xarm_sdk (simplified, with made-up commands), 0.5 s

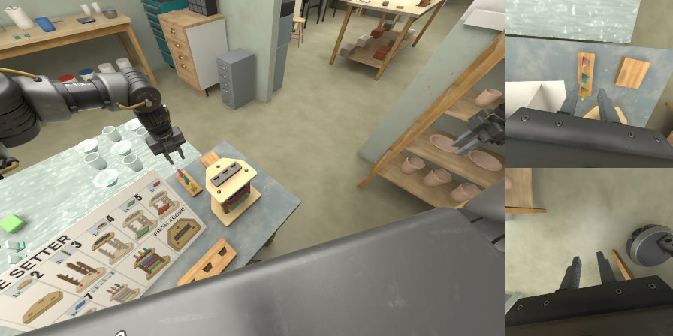R 323 -819 234, 1 1 -100, -85 53 0, 30. L 594 162 159, -1 1 -100, 36 -93 -1, 34. Base. Camera 121 -19 670, 56 -15 -81, -25 -97 0
right.set_servo_cartesian([323.0, -819.2, 234.2, -179.8, 0.9, -122.1])
right.set_gripper_position(230)
left.set_servo_cartesian([594.5, 162.1, 159.3, -179.4, 0.3, 21.3])
left.set_gripper_position(261)
base.move(0.0, 0.0, 0.0)

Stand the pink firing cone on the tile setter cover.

right.set_servo_cartesian([322.9, -819.6, 233.9, -179.8, 0.9, -122.1])
left.set_servo_cartesian([612.3, 186.2, 100.9, -179.1, -0.4, 30.0])
